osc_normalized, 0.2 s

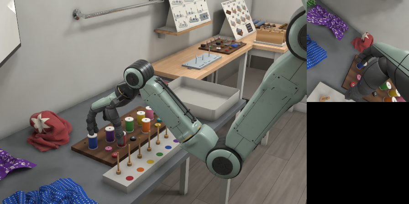R 518 346 129, 0 0 -100, 89 46 0, 95, tips 20 -2 149, 30 112 151, 8 112 150, -14 48 79. Base. Camera -435 684 701, 80 -43 -41, -47 -88 1

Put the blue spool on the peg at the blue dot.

[0.270, 0.022, -0.070, 0.000, 0.000, 0.000, -0.38, 0.000, 0.042, 0.001, -0.001, -0.031, 0.000, 0.000, -0.042, -0.001, 0.000, 0.000, 0.000, 0.000, 0.000, 0.000]
